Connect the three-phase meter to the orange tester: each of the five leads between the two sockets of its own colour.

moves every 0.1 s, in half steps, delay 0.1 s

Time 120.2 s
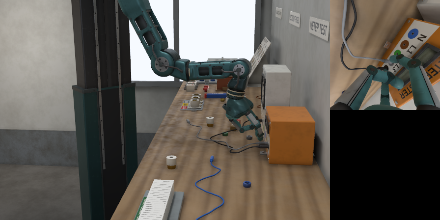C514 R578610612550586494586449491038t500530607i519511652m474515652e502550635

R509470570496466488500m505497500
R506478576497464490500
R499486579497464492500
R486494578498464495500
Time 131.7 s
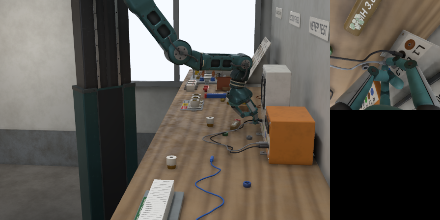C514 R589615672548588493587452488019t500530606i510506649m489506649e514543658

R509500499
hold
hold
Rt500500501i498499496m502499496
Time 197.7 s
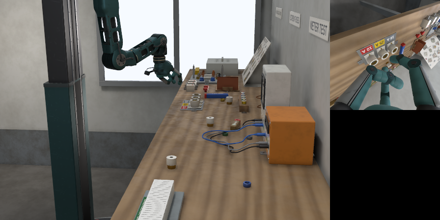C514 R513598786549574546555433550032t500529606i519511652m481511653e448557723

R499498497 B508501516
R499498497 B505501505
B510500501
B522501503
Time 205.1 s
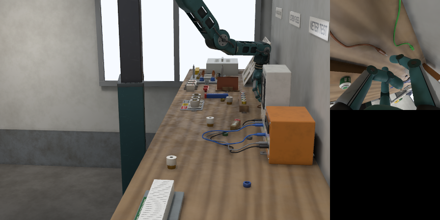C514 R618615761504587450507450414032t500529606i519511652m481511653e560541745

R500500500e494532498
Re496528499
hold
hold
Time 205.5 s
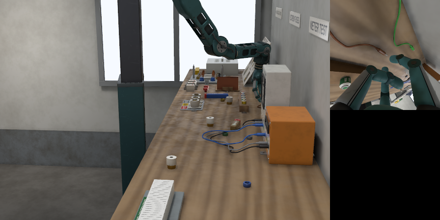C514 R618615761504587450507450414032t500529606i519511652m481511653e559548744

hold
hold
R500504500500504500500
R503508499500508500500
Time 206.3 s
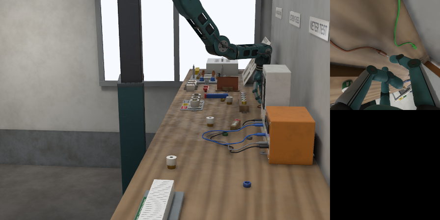C514 R619617761500586450500450414032t500529606i519511652m481511653e561547745

R504512500502514501500
R504512500501514498500
R504512501501514498500
R504514501500514500500
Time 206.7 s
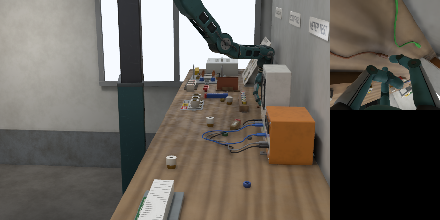C514 R619619761494587451490450414032t500529606i519511652m481511653e564544746

R504516500500512500500
R503520499500508500500
R502520501500504500500
R502518501
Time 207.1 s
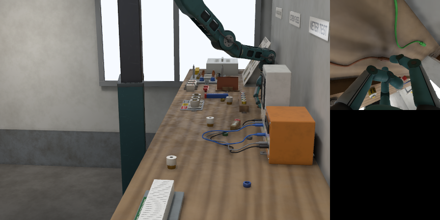C514 R620623761490587451483450415032t500529606i519511652m481511653e567541747

R500514500
R498508499
R500504500
hold
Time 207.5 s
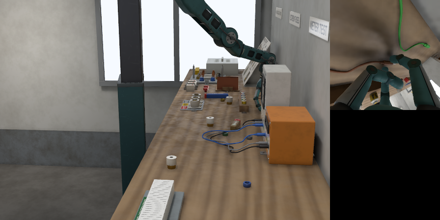C514 R620626761489587451482450415032t500529606i519511652m481511653e570539748

hold
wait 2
R502498501
hold
hold
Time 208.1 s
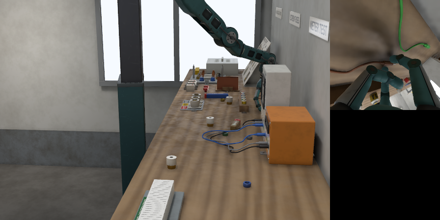C514 R620626761489587451482450415032t500529606i519511652m481511653e570538748

R499500502
hold
hold
hold
Ri485491495m516491494
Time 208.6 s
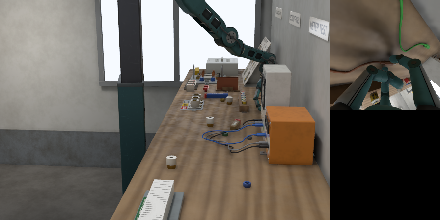C514 R620626761489587451482450415032t500529606i519511652m481511653e570538748

Ri480488488m520488488
Ri480489487m520489487
Ri481489486m519489486
Ri481489486
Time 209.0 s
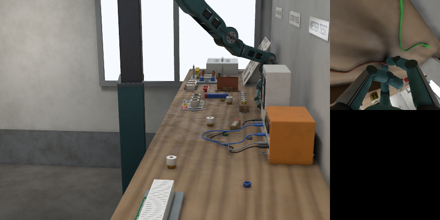C514 R620626761490587451482450415019t500529606i511506649m490506649e570538748

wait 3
Rt500500499
hold
hold
R502488501
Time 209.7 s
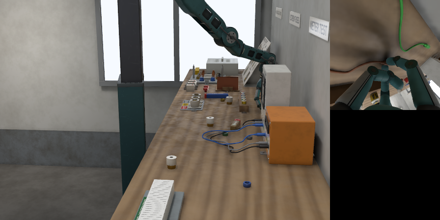C514 R620626761489587451482450415019t500529605i511506649m490506649e570538748

R502476501
R500464500
R499456497
R499458497
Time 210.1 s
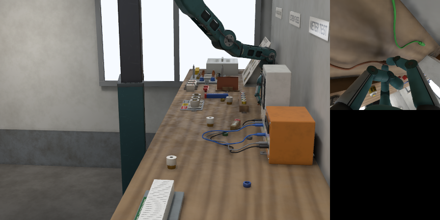C514 R621620761490587451482450415019t500529605i511506649m490506649e567541747

R498468499
R498484499
R500496500
hold
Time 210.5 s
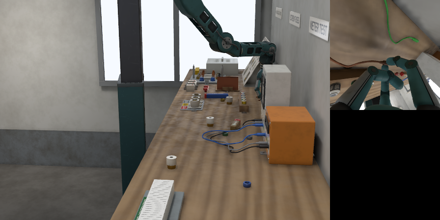C514 R620615761490587451482450415019t500529605i511506649m490506649e565544746

hold
R500498500
R500490500e500494500
R500476500e500480500
R500466500e500466500
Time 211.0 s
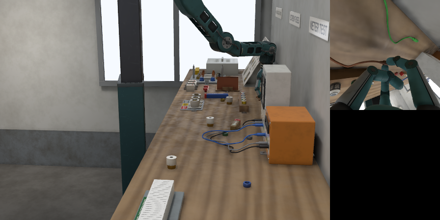C514 R620614761489587451482450415019t500529605i511506649m490506649e565543746

R500468500e500466500
R500480500e500478500
R500494500
hold
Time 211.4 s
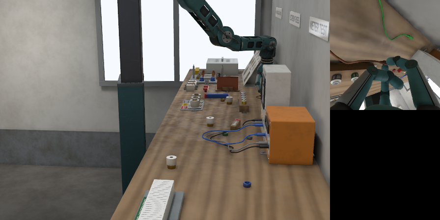C514 R620608761490587451482450415019t500529605i511506649m490506649e565537746

hold
hold
R498498495
R493496475500492500500
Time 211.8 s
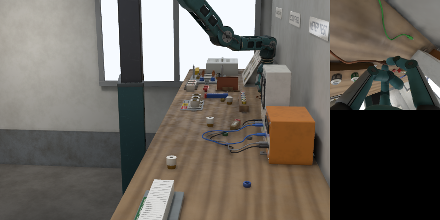C514 R620608761489587451482450415019t500529605i511506649m490506649e565537746

R486492454500484500500
R473490427500476500500
R462488405500468500500
R455490398500464500500
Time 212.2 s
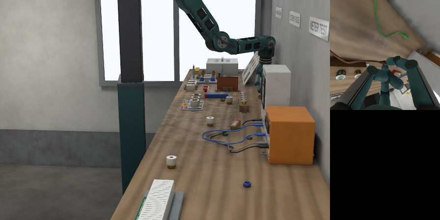C514 R618606752495587451491450414019t500529605i511506649m490506649e558544739

R449492400499464497500
R444496402498464495500
R441500405499464493500
R439502409498464488500
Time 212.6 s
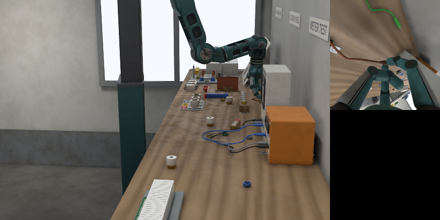C514 R607604730511587452514451414019t500529605i511506649m490506649e540554727

R437504410494466487500
R439504411491466486500
R442504412488466487500
R449502413487468488500
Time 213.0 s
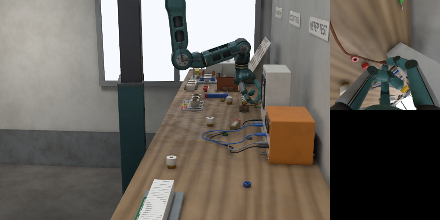C514 R594605710532584456531446422019t500529605i511506649m490506649e516558721

R456500416485470490500
R462496416481472493500
R470494415478472496500
R478490409477472497500
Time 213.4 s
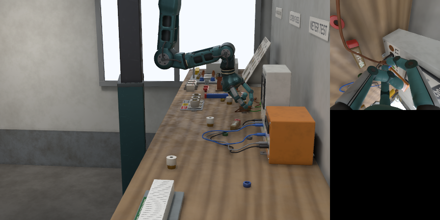C514 R584605691548576457543436436019t500529605i511506649m490506649e502557725

R486486406478470502500
R494482401478470506500
R499484394481470510500
R496490391485468516500
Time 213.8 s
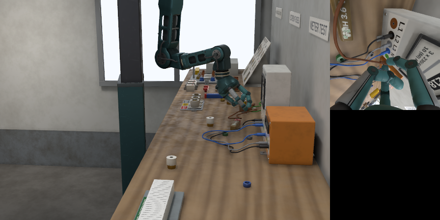C514 R581602671558570457556428458019t500529605i511506649m490506649e505558728

R489496392490468520500
R486502400498470521500
R483508409508472523500
R484512422517476522500
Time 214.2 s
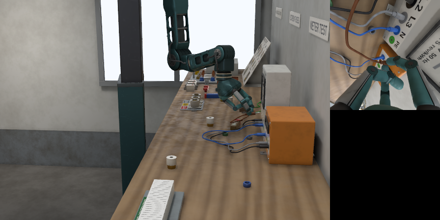C514 R579601648558574467572434478019t500529605i511506649m490506649e519558715

R485512436520478519500
R485510445517482516500
R485510451511484511500
R488508465505488504500
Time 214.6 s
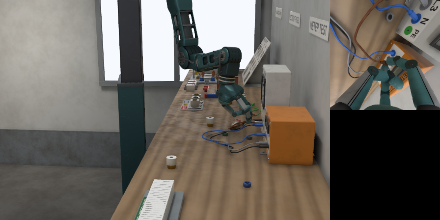C514 R575604633551585487583448483019t500529605i511506649m490506649e528553695

R493506480501492503500
R497502492
R499500497
hold
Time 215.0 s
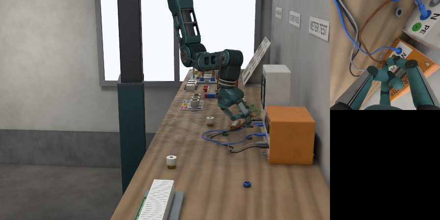C514 R573605628549587493586450488019t500529605i511506649m490506649e530550689

hold
hold
hold
hold
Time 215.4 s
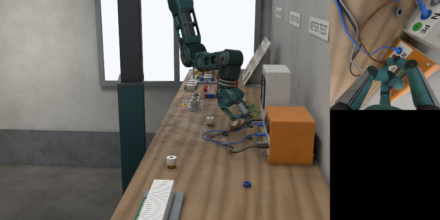C514 R573605628549587493586450488019t500529605i511506649m490506649e530550689

hold
R505520498
R511538494502500501500
R514542491501498503500
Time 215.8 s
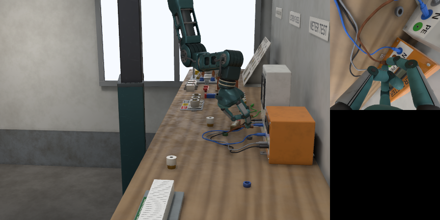C514 R573607628549587493586450488019t500529605i511506649m490506649e530550689

R516538491
R517524494499500502500
R514510497
R509502499
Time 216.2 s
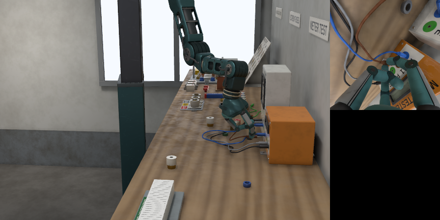C514 R577615626548587494587451488019t500529605i511506649m490506649e533548685

hold
hold
hold
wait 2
R503500499502500501500
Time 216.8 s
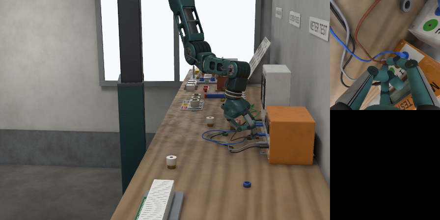C514 R578615626548587493587452488019t500529605i511506649m490506649e534548685

R505500498
R507500499
R507500499499500502500
R507498499
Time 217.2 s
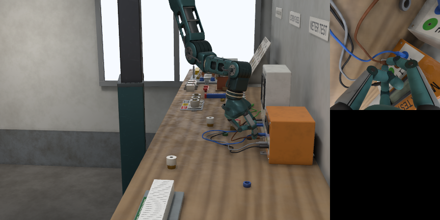C514 R579615626548588494587452488019t500529605i511506649m490506649e535547684

R509498499
R509500499
R509500499
R512500498
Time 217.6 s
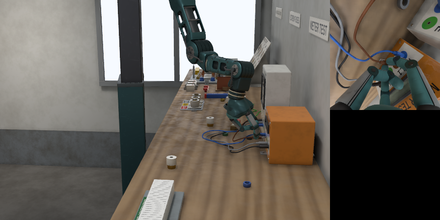C514 R580615625547588494587453488019t500529605i511506649m490506649e536546683

R512500498
R512500496
R512500496
hold
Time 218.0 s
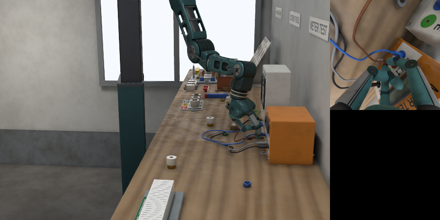C514 R582615625547588494587453488019t500529605i511506649m490506649e537545682

hold
hold
Rt500500501i498499496m502499496
Rt500500499i510506498m490506498
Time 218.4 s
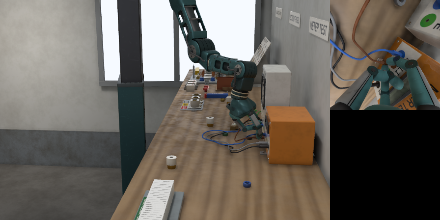C514 R583615625547588494587453488019t500529605i511506649m490506649e538545682

R505500498
Ri511506499m489506500
Rt500500501i504502503m496502503
Ri498499504m501499504
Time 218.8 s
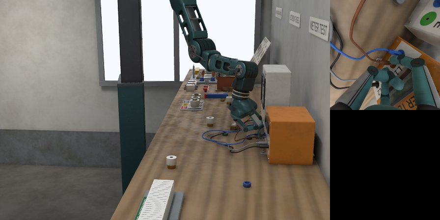C514 R584615625547588494587453488033t500529604i520512647m481511647e538545682

Ri494497503m504498503
Rt500500501i496498503m503498503
hold
hold
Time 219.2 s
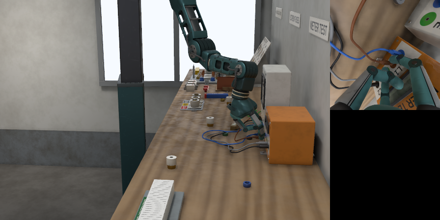C514 R583615625547588494587453488031t500529606i518510651m482510651e538545682

hold
R488500502500500496500
R479500504
R477502504
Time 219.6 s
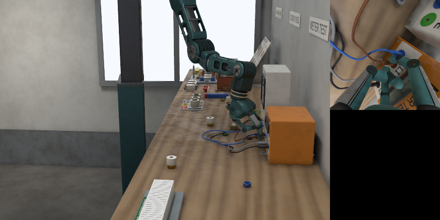C514 R582616625549587494586451488030t500529606i518510652m482510653e537546682

R481502503501500498500
R488502502
hold
hold
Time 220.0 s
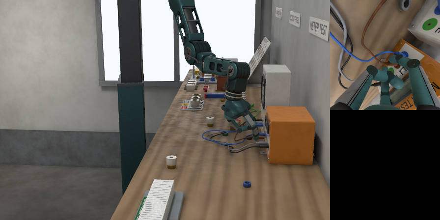C514 R579616626550587494586450488030t500529606i518510652m482510653e534547684

hold
Ri484491494m516491494
Ri480488488m520488488
Ri480489487m520489487
Ri481489485m519489485
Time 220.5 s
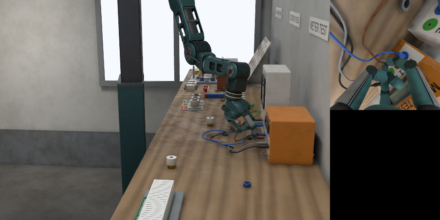C514 R579616626550587494586450488016t500529606i509505649m492505649e534547684

hold
hold
hold
Rt500500499
hold
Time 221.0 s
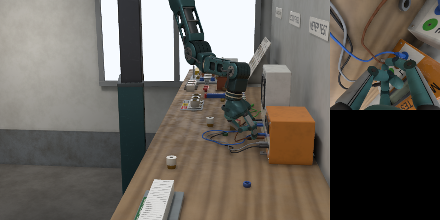C514 R579616626549587494586450488016t500529606i509505649m492505649e534547684

hold
R510502497
R520502497
R535500494
R547498491t500500501
